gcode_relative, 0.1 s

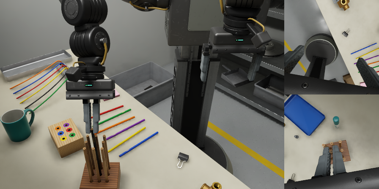R 577 -402 1054, 53 0 -85, -1 -100 0, 7. L 487 -62 1146, 0 0 -100, 0 -100 0, 110. Camera 1025 -276 1479, -81 0 -59, 0 100 -1

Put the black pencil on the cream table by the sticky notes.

T1 G91 G1 X-0.4 Y-0.2 Z22.4 A0.0 B0.0 C0.0 S0.3
